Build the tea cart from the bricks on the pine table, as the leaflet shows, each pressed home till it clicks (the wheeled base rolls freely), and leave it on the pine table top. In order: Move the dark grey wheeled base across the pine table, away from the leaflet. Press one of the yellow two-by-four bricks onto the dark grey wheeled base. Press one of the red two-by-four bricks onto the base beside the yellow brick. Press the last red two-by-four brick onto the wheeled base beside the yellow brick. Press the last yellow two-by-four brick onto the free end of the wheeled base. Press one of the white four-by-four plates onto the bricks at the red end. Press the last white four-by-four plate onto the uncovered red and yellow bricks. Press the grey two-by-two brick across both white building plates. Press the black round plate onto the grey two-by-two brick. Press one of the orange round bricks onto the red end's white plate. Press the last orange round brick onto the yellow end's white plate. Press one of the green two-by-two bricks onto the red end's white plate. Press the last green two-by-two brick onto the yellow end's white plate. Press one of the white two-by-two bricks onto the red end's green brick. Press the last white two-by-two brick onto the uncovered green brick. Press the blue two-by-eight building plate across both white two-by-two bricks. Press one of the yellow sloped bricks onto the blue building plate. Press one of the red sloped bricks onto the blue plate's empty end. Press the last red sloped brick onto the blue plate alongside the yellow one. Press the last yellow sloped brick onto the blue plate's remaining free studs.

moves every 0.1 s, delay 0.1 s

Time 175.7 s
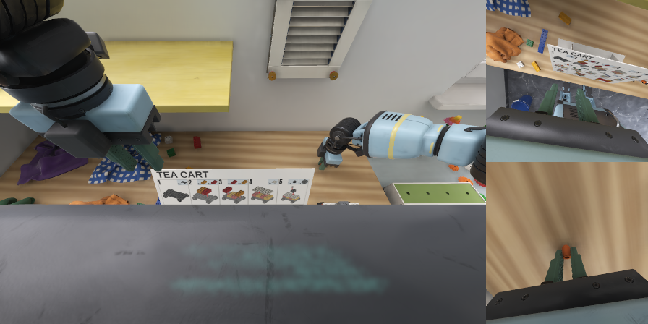C557 R587651344510599499486500401015e619555289 L460557287500600500600500499035e384516288 E500557

R509498500495500465500e454502530
R508498500495500466500e451510525
R507497500495500466500e451522519
R505496499496500469500e455525512
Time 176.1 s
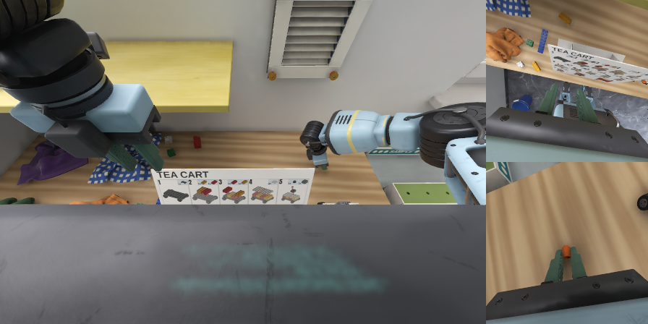C557 R590650344557582492486500401015e600556302 L460557287500600500600500499035e384516288 E500557

R503497498496500473500
R502499499498500482500
R501506499499500492500
R501509499
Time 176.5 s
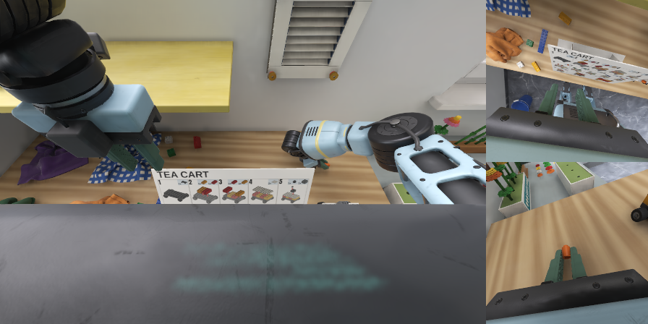C557 R592649344580559489486500401015e583565306 L460557287500600500600500499035e384516288 E500557

R500509500
R499506500
R499503500
hold
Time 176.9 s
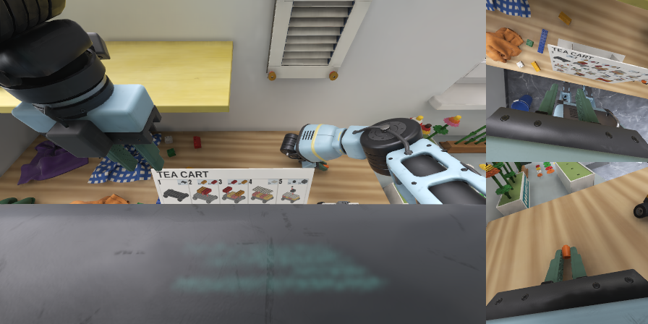C557 R592652344581557489486500401015e581568305 L460557287500600500600500499035e384516288 E500557

hold
R500501500500500500513
hold
hold
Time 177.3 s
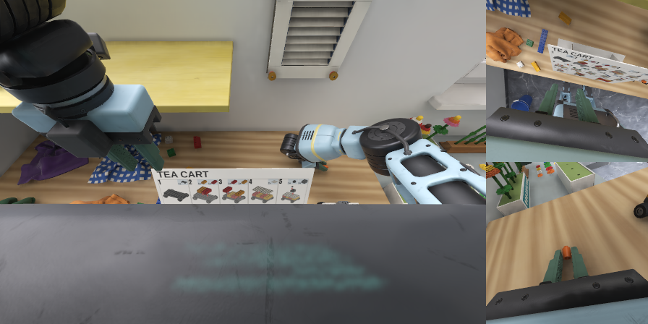C557 R592652344581557489486500401025e581568305 L460557287500600500600500499035e384517288 E500557

hold
hold
R500499499
R501496498
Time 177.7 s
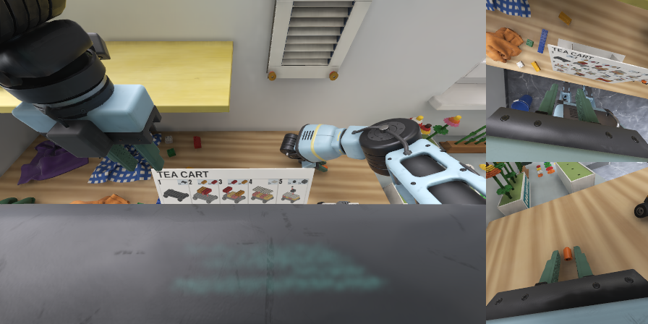C557 R592652344581557489486500401027e580568305 L460557287500600500600500499035e384517288 E500557

R503493499
R503493500501500506500
R502495500502500516500
R502496500503500525500
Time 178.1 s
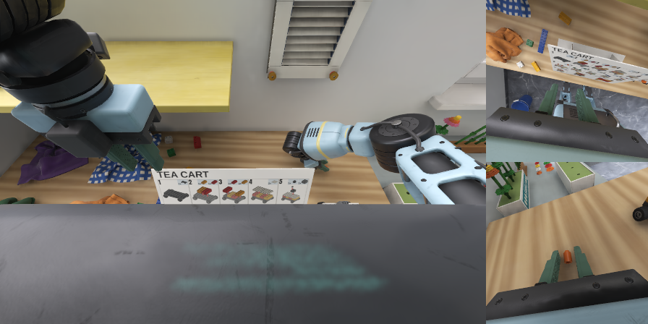C557 R592650344577562489486500401028e584565305 L460557287500600500600500499035e384516288 E500557

R501498499503500530500
R499498499504500532500
R498497500504500533500
R498495500504500533500
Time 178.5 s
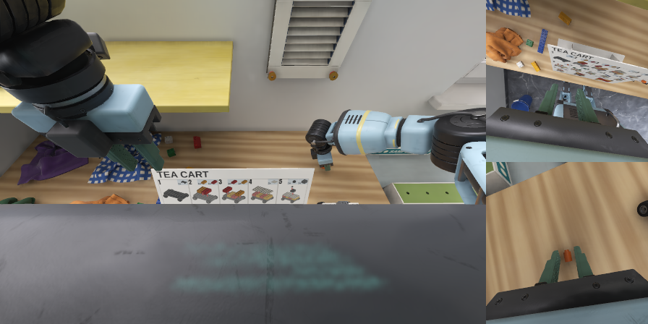C557 R592649344544590494487500401028e605556299 L460557287500600500600500499035e384517288 E500557

R499495500504500533500
R498495500504500533500
R498493500504500533500
R499492500504500533500
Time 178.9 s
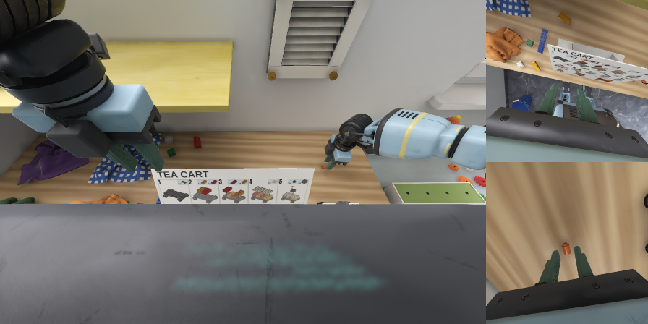C557 R592646344502600499487500401028e623554285 L460557287500600500600500499035e384517288 E500557

R499492500504500533500
R499492500504500530500
R499493501504500526500
R499496501503500518500
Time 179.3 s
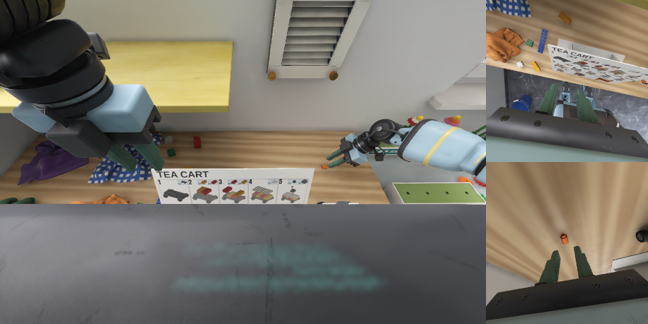C557 R591642344453588506487500401028e631559274 L460557287500600500600500499035e384517288 E500557

hold
R499499500500500502500
hold
hold
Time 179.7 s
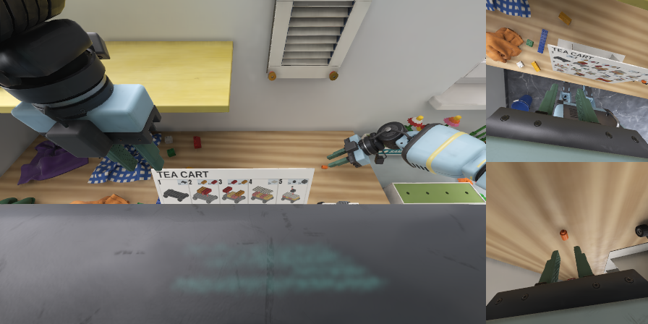C557 R591641344443582508487500401028e631562271 L460557287500600500600500499035e384516288 E500557

hold
hold
hold
hold
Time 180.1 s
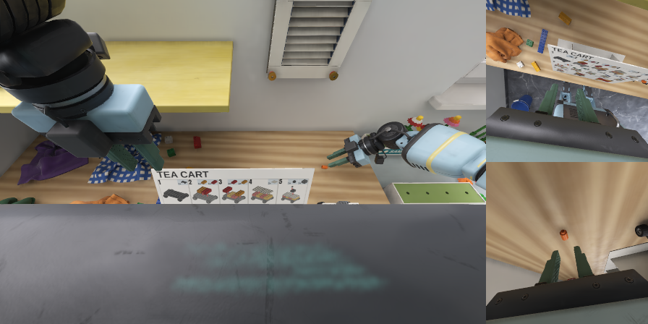C557 R591641344443582508487500401028e631562271 L460557287500600500600500499035e384516288 E500557

R497507500
R495514501500501500500
R496517501
R499515501
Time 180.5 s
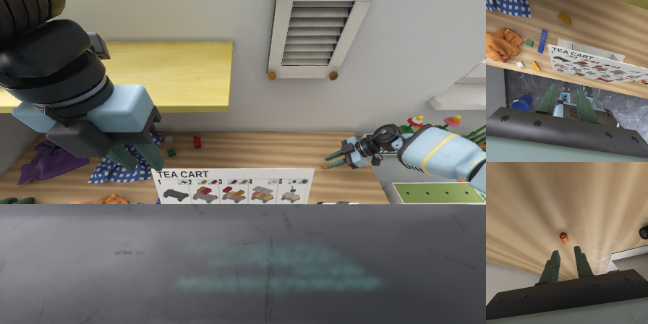C557 R589645344443582508486500401028e630563272 L460557287500600500600500499035e384517288 E500557

R500514500
R500513499
R500510499
R500507501
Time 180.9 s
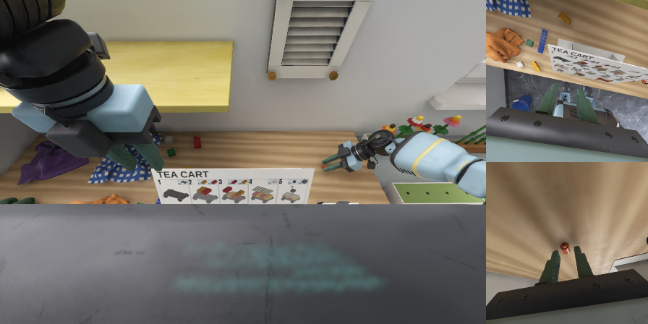C557 R589651344443582508486500401028e628567274 L460557287500600500600500499035e384516288 E500557

hold
R500501500
hold
hold
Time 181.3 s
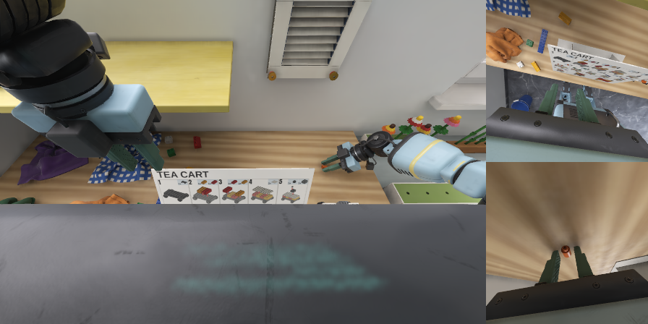C557 R589652345443582508486500401028e628568274 L460557287500600500600500499035e384516288 E500557

R500500500500500500472
hold
hold
hold
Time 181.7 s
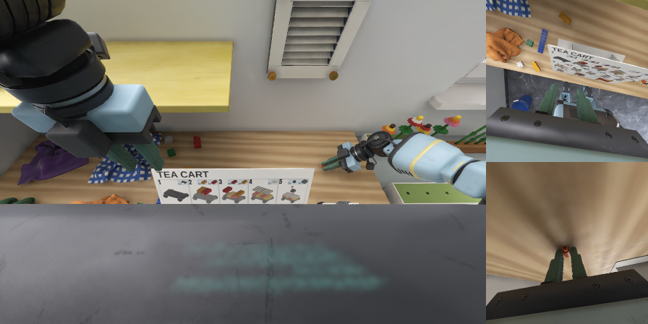C557 R589652345443582508486500401015e628568274 L460557287500600500600500499035e384516288 E500557

hold
R500499500
R500498500
R500497500
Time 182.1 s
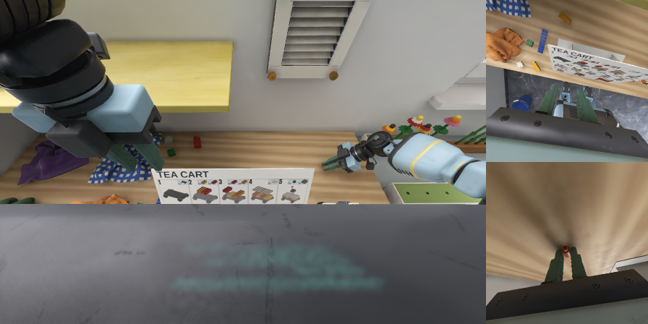C557 R589652345443582508486500401015e628568274 L460557287500600500600500499035e384517288 E500557

R500496500
R499495500
R498495500e502493501
R497495500
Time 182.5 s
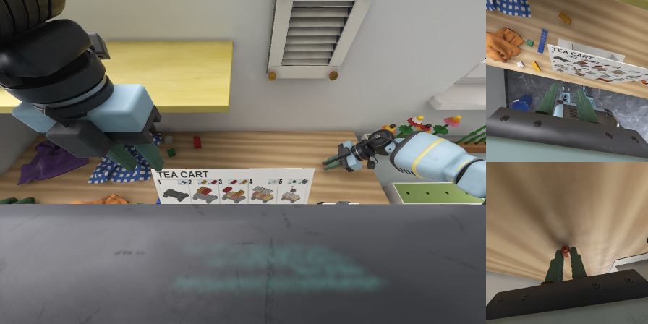C557 R589650345443582508486500401015e628567274 L460557287500600500600500499035e384516288 E500557

R496496501500500498500
R497499501499500491500
R498502500497500483500
R499503499496500475500
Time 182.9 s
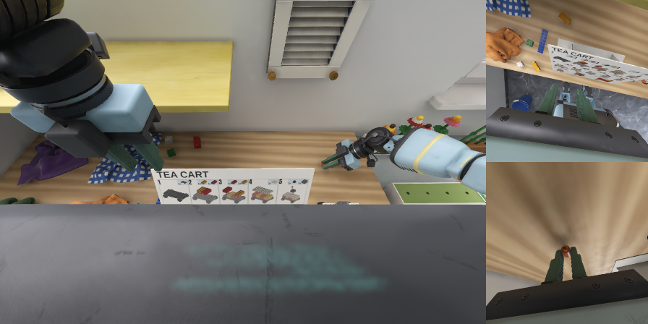C557 R588649345450587507486500401015e629563275 L460557287500600500600500499035e384516288 E500557

R501503499495500469500
R503502500495500466500
R504502500496500466500
R504501500496500466500
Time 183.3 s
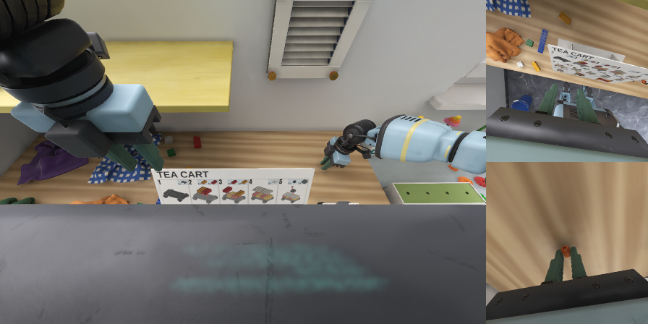C557 R588650344487599501486499401015e624556284 L460557287500600500600500499035e384516288 E500557

R504500500495500466500
R504499500495500466500
R503499500495500466500
R502498500496500466500
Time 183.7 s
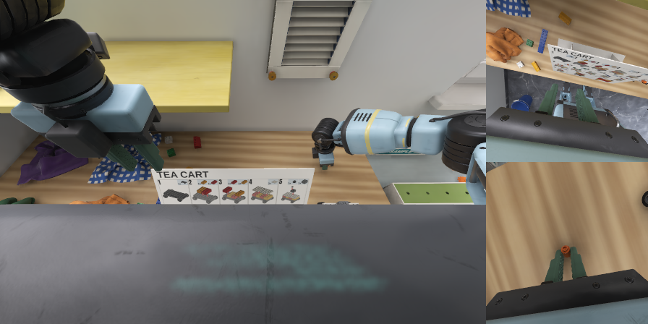C557 R590650344542591494486500401015e608554297 L460557287500600500600500499035e384516288 E500557

R502497499496500467500e448523518
R501496499496500471500
R501497499496500477500
R500503499498500487500
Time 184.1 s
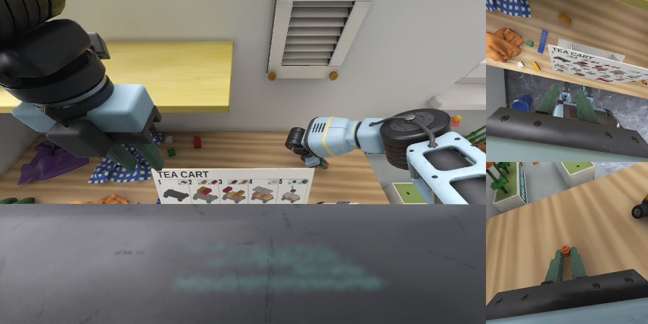C557 R591649344577563489486500401015e587562305 L460557287500600500600500499035e384516288 E500557

R500508499
R500509500
R500508500
hold
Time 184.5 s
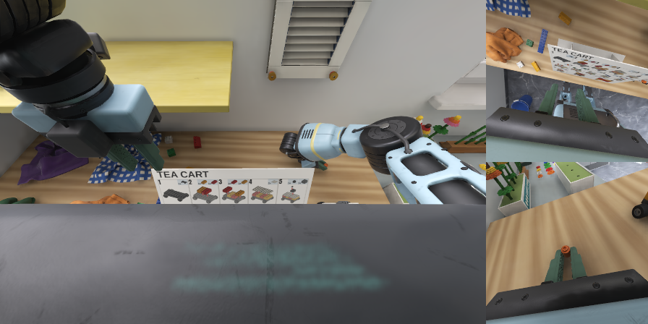C557 R591652344581557489486500401015e580567306 L460557287500600500600500499035e384517288 E500557

hold
R500501500500500500500
hold
hold
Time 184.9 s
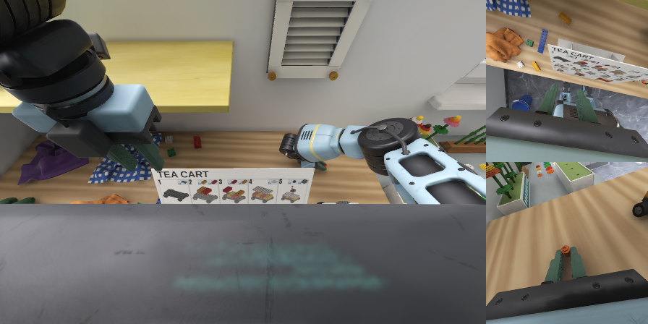C557 R591652344581557489486500401015e580568305 L460557287500600500600500499035e384517288 E500557

R500501500500500500513
hold
hold
hold
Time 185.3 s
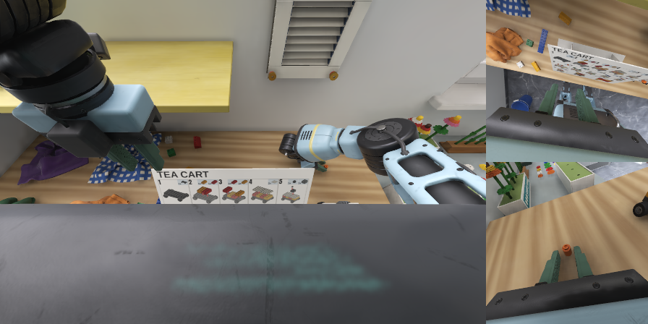C557 R591652344582557489486500401027e579568305 L460557287500600500600500499035e384517288 E500557

hold
R501499499
R501496499500500501500
R503493500500500503500
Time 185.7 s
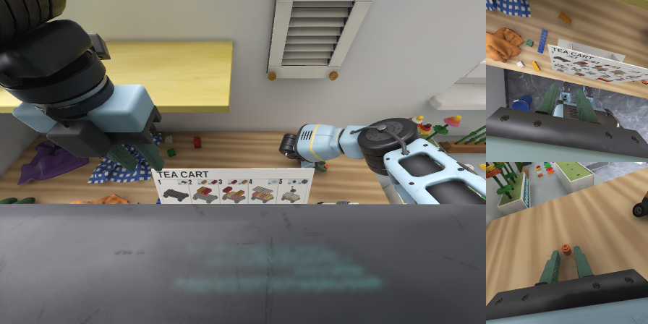C557 R591652344582557489486500401028e580568305 L460557287500600500600500499035e384517288 E500557

R505491500501500506500
R506493499502500517500
R505495499503501527500
R504496499504501533500
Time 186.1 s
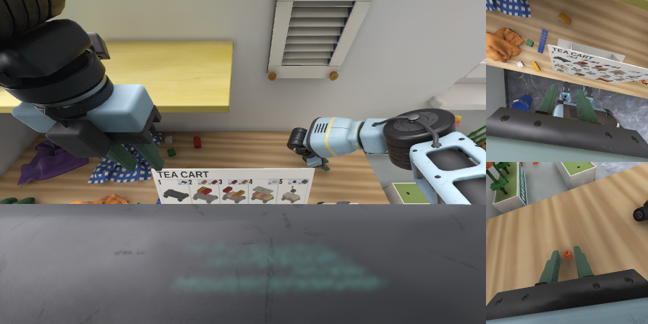C557 R593649344570570490486500401028e589562305 L460557287500600500600500499035e384517288 E500557

R503496499505500535500
R502495499505500535500
R501494499505500534500
R500495500504501529500
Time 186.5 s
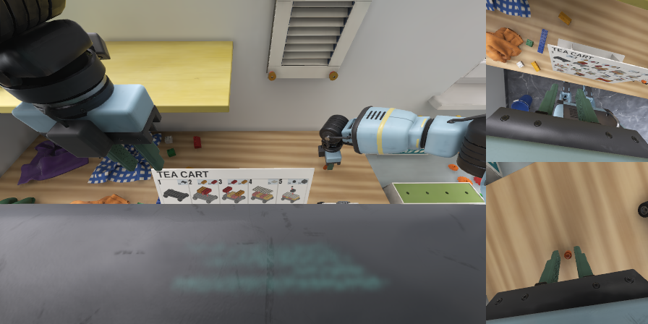C557 R594647344527596496486500401028e613553294 L460557287500600500600500499035e384517288 E500557

R499497501503500523500
R499499501502500513500
hold
hold
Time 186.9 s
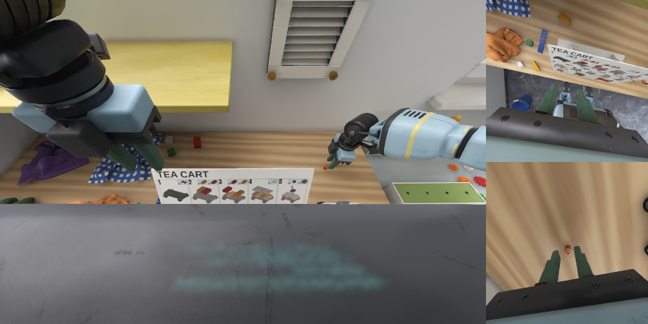C557 R594645344500600501486501401028e624553284 L460557287500600500600500499035e384517288 E500557

hold
hold
hold
hold
